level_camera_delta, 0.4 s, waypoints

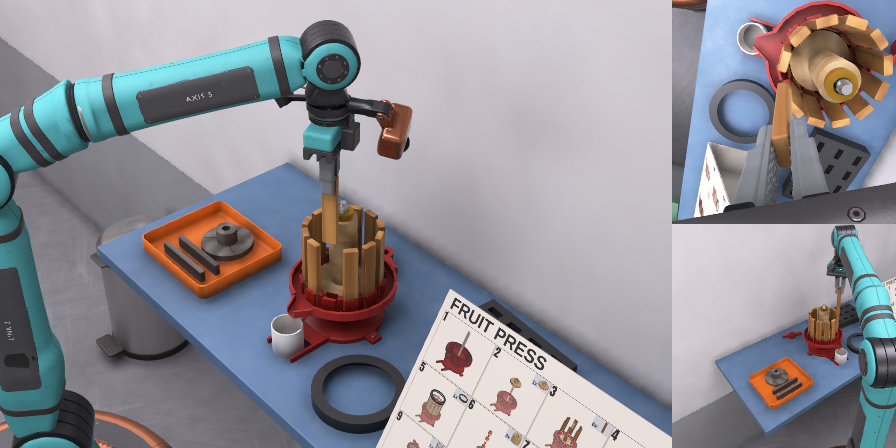R -11 829 1258, 0 100 0, 33 0 94, 11. Camera 1165, 0 59 81, 100 0 0

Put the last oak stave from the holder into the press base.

R500579500500500500489
